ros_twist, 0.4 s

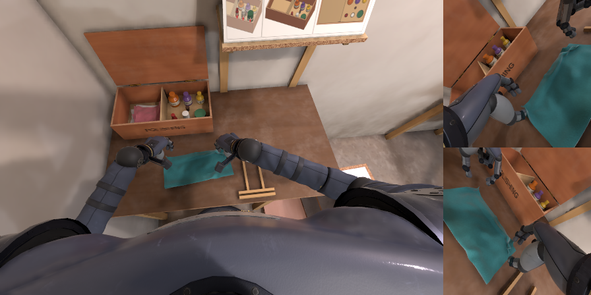R 393 -46 88, -2 0 -100, 87 50 -1, 35, tips 15 22 124, 24 72 125, 6 72 125, -10 40 66, -22 39 59. L 412 191 87, -2 0 -100, -94 35 2, 38, tips 15 -20 124, 24 -73 125, 6 -74 125, -10 -40 66, -22 -40 59. Base. Head -6 66. Camera 109 -6 782, 41 -4 -91, -10 -100 0

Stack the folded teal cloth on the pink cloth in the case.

right_twist: {linear: {x: -0.044, y: -0.001, z: 0.004}, angular: {x: 0.02, y: -0.02, z: 0.40}}
right_gripper: {position: 0.040}
right_thumb: {thumb_x: 0.000, thumb_y: 0.000, thumb_z: 0.000}
right_index: {index_x: 0.000, index_y: 0.000, index_z: 0.000}
right_middle: {middle_x: 0.000, middle_y: 0.000, middle_z: 0.000}
right_ring: {ring_x: 0.000, ring_y: 0.000, ring_z: 0.000}
right_little: {little_x: 0.000, little_y: 0.000, little_z: 0.000}
left_twist: {linear: {x: 0.014, y: -0.046, z: -0.003}, angular: {x: -0.03, y: -0.04, z: -0.41}}
left_gripper: {position: 0.046}
left_thumb: {thumb_x: 0.000, thumb_y: 0.000, thumb_z: 0.000}
left_index: {index_x: 0.000, index_y: 0.000, index_z: 0.000}
left_middle: {middle_x: 0.000, middle_y: 0.000, middle_z: 0.000}
left_ring: {ring_x: 0.000, ring_y: 0.000, ring_z: 0.000}
left_little: {little_x: 0.000, little_y: 0.000, little_z: 0.000}
cmd_vel: {linear: {x: 0.000, y: 0.000}, angular: {z: 0.000}}
head: {pan: 0.00, tilt: 0.00}
